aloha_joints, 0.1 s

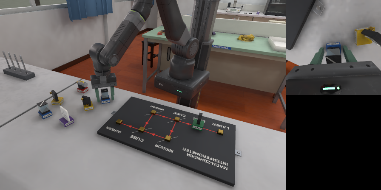R joints 11 47 88 0 46 -66, 541 -159 17, 0 0 -100, 82 -57 0, 57. Torso joints 417. Camera 1005 408 486, -68 -50 -53, -61 79 3
[0.191, 0.814, 1.528, 0.002, 0.799, -1.155, 0.52, 0.417]

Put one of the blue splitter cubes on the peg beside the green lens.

[0.192, 0.814, 1.527, 0.002, 0.801, -1.156, 0.31, 0.417]
